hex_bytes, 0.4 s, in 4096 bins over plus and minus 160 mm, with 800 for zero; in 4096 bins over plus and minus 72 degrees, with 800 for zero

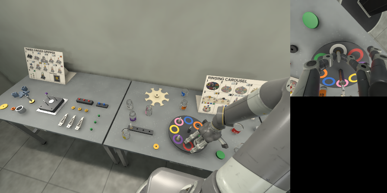R 349 769 315, -7 100 -1, -92 -7 -38, 7, tips 0 -16 175, 30 95 176, 0 14 177, -30 95 176. Base. Camera 855, 0 75 67, 100 0 0

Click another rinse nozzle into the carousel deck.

7FF7FC84C800800800FFF800800800800800800800800800800800800800800800
